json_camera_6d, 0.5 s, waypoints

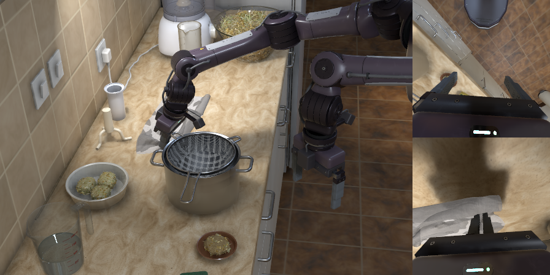R -126 16 1958, -26 70 66, -46 51 -72, 7. L 238 111 1414, 4 82 56, 57 44 -69, 110. Camera 2029, -4 -82 -56
{"right": {"position": [-0.126, 0.016, 1.958], "rotation": [0.849, 0.493, -0.187, -0.458, 0.515, -0.725], "gripper": 0.007}, "left": {"position": [0.238, 0.111, 1.414], "rotation": [0.820, -0.352, 0.451, 0.571, 0.443, -0.691], "gripper": 0.110}}

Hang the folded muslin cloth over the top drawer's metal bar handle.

{"right": {"position": [-0.126, 0.007, 1.953], "rotation": [0.850, 0.492, -0.188, -0.459, 0.517, -0.723], "gripper": 0.004}, "left": {"position": [0.236, 0.100, 1.407], "rotation": [0.820, -0.352, 0.451, 0.571, 0.444, -0.691], "gripper": 0.110}}
